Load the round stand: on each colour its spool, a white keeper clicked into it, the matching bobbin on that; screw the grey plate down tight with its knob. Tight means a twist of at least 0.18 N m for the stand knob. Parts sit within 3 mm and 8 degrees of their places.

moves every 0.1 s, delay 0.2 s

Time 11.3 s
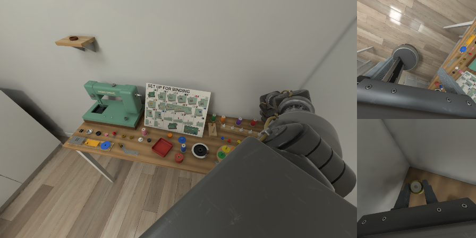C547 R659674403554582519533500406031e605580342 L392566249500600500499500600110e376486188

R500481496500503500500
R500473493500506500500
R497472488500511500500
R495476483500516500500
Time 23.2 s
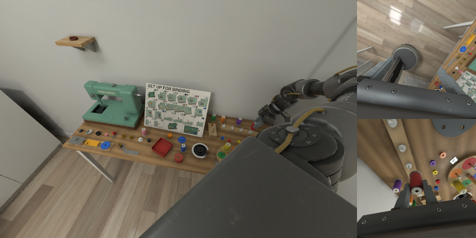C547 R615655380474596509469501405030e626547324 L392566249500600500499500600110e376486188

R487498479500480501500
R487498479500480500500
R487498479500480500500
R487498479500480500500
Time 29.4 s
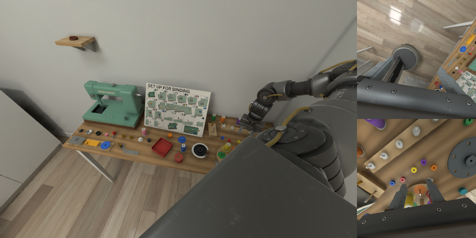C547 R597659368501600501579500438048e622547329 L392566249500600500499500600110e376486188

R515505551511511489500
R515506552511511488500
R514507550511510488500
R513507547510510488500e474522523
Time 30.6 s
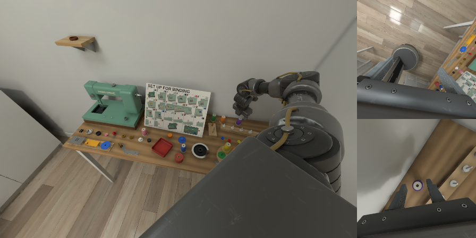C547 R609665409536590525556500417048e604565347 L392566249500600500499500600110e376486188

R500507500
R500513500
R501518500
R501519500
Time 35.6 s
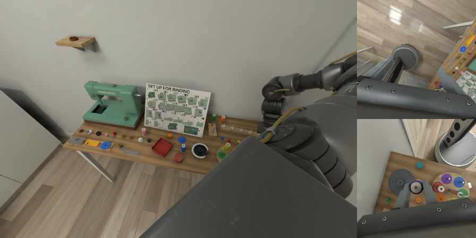C547 R609644335512590458404500474030e623538327 L392567249500600500499500600110e376486188

R458512488500520501500
R458517489500519501500
R461525491500517500500
R466530494500514500500
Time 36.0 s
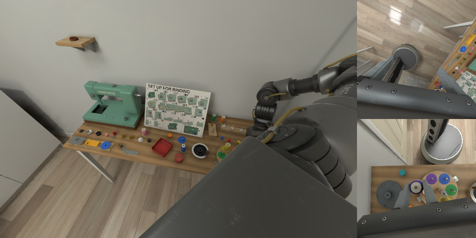C547 R592648330500590456400500502030e623541329 L392567249500600500499500600110e376486188

R479529496500509500500
R491522499500504501500
R498512499
hold
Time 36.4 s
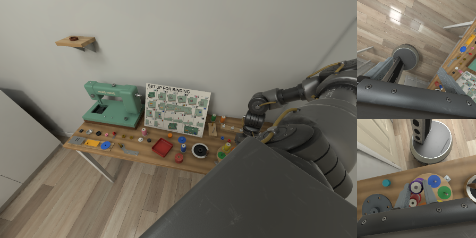C547 R581659327492590457402501518030e620549333 L392567249500600500499500600110e376486188

hold
hold
hold
R500501501
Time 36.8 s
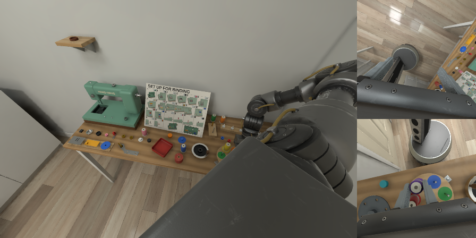C547 R580661327492590457402500519030e619551334 L392567249500600500499500600110e376486188

R499503501
R499505500
R499506499
R500506500
R500505500
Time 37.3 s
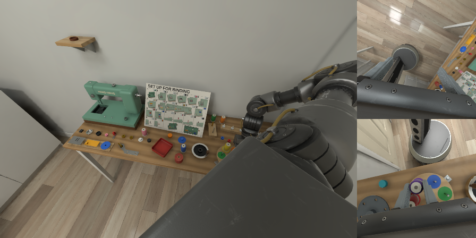C547 R580662327492590457402500519030e618552335 L392567249500600500499500600110e376486188

R500505500
R500505500
R500506500
R500506500
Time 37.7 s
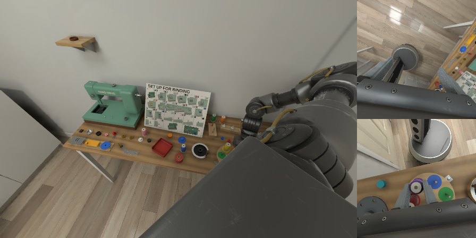C547 R580664327492590457402500519030e618554335 L392567249500600500499500600110e376486188

R500506500
R500505500
R500505500
R500505500
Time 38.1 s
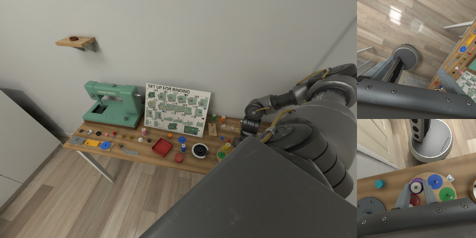C547 R580667327492590457402500518030e617555336 L392567249500600500499500600110e376486188

R500506500
R500506500
R500504500
hold
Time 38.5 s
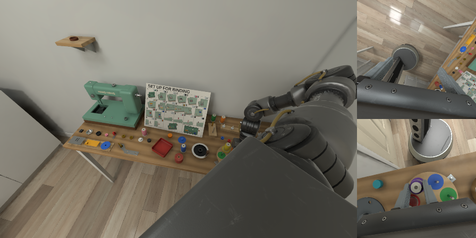C547 R580669327492590457402500518030e617557337 L392567249500600500499500600110e376486188

hold
R500500500500500500510
hold
hold
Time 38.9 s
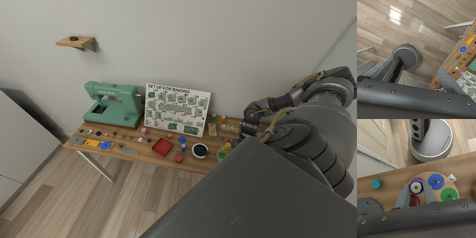C547 R580670327492590457402500518030e616558337 L392567249500600500499500600110e376486188

hold
R500498499
R500494499
R500489500
R500484500
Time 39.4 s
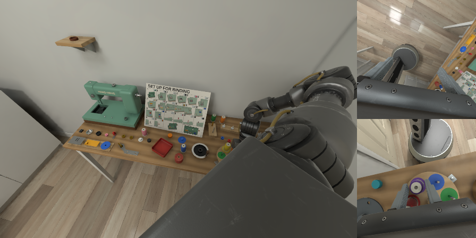C547 R580670327492590457402500518040e616558337 L392567249500600500499500600110e376486188

R500479501500500500508
R500470503
R500463507501500499500
R499460517504500499500
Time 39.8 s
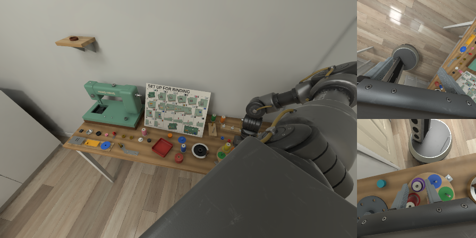C547 R580663328492590457402500518040e618553335 L392567249500600500499500600110e376486188

R499463528506500499500
R500473541508500499500
R500483550509500498500
R499494555510500498500
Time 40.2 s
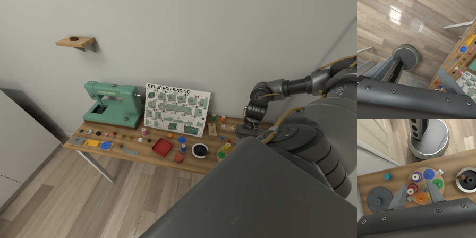C547 R580647336493593463402500519048e621545331 L392567249500600500499500600110e376486188

R499501557511500498500
R499507556511500498500
R500511556511500497500
R500514555511500497500
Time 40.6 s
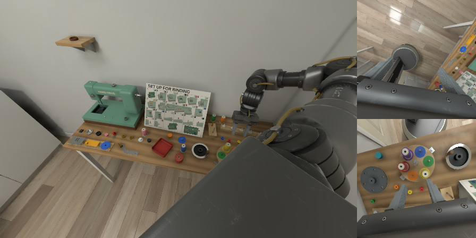C547 R580645358495597476402500519048e619548334 L392567249500600500499500600110e376486188

R499516556511500498500
R499519555511500498500
R499520555511500498500
R500521553511500497500
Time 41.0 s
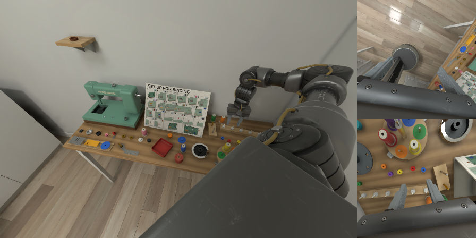C547 R580650381498600490402500519048e613557340 L392567249500600500499500600110e376486188

R500522552511500497500
R500523549511500497500
R500522544510500498500
R500518532507500498500
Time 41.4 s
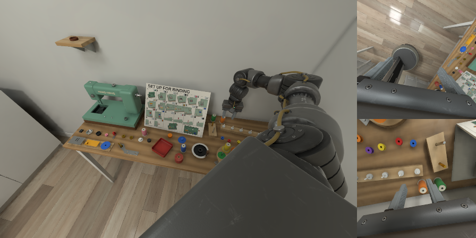C547 R580659402501600504402500519048e604567347 L392567249500600500499500600110e376486188

R500514521505500499500
hold
R501503503
Re501497500
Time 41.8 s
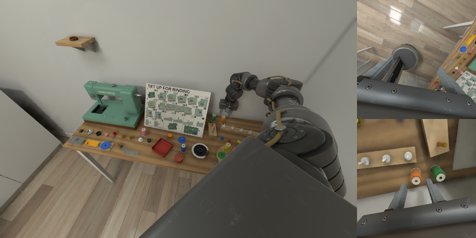C547 R579665413502599513402500519048e596574351 L392567249500600500499500600110e376486188

hold
hold
R500505500
R500511499
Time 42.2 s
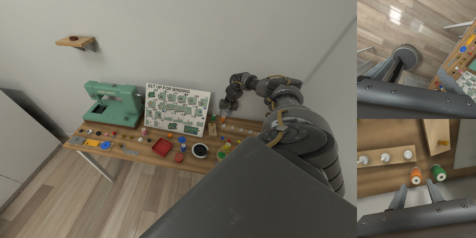C547 R580665414503599513402500519048e595573352 L392566249500600500499500600110e376486188

R500518499
R500520500
R500517500
R500512500
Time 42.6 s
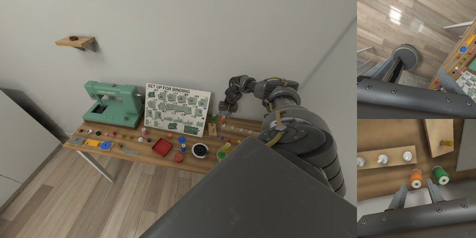C547 R580670414502599513402500519048e594575352 L392566249500600500499500600110e376486188

hold
hold
hold
R500500500500500500472
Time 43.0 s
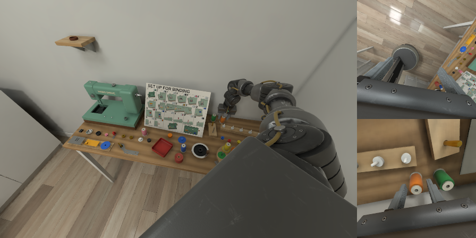C547 R580675414502599513402500519048e592578352 L392566249500600500499500600110e376486188

hold
hold
hold
hold
hold
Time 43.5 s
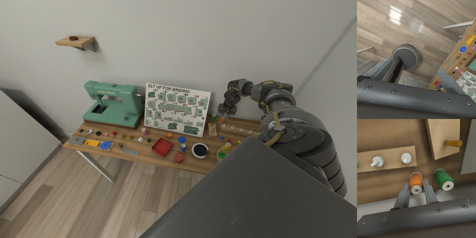C547 R580675414502599513402500519031e592578352 L392566249500600500499500600110e376486188

R500498499
R500494500
R501486499
R500477497500499500500
R501469490500498500500
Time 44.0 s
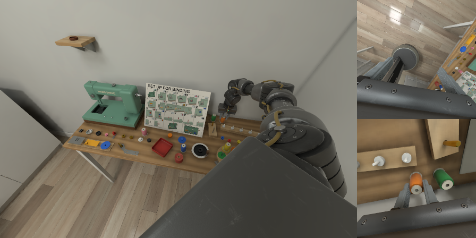C547 R580673414503599513402500519031e592578352 L392566249500600500499500600110e376486188

R501463481500495500500
R503466470500493500500
R503472459500490500500
R504482451499488500500
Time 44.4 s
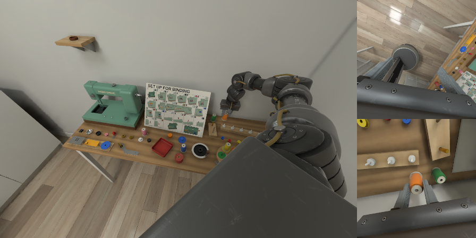C547 R580660409502599514401500514031e600570349 L392566249500600500499500600110e376486188

R504489447499487501500
R504497445499487501500
R504501445500487501500
R504505446500487500500
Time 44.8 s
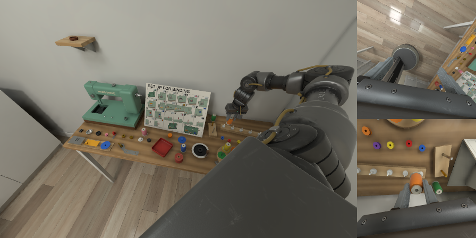C547 R582654389500599514400500498031e614557340 L392566249500600500499500600110e376486188

R505507445499487500500e512479484
R504510447499488500500
R504511451499488501500
R504512459499490501500
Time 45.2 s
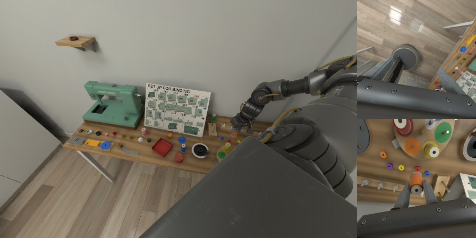C547 R583656367498599514402501480031e621545332 L392566249500600500499500600110e376486188

R503511472500493500500
R501508483500496500500
hold
R500501498
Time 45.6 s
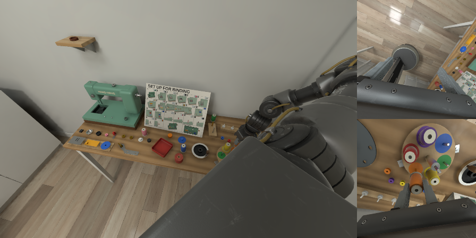C547 R585661353496599513405500468031e622541329 L392567249500600500499500600110e376486188

hold
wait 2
R500502500
R500504501
R500506500
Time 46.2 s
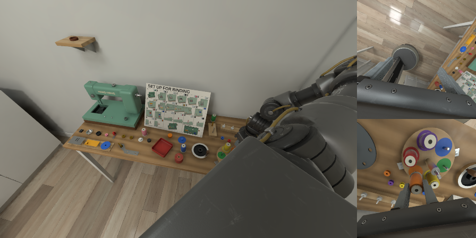C547 R585661351495599513406500467031e622542329 L392567249500600500499500600110e376486188

R500506500
R500505500
R500505500
R500505500
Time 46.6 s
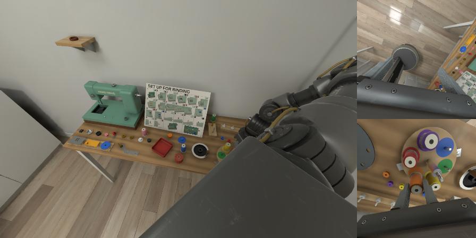C547 R585664351495599513406500467031e622543330 L392567249500600500499500600110e376486188

R500506500
R500506500
R500506500
R500505500
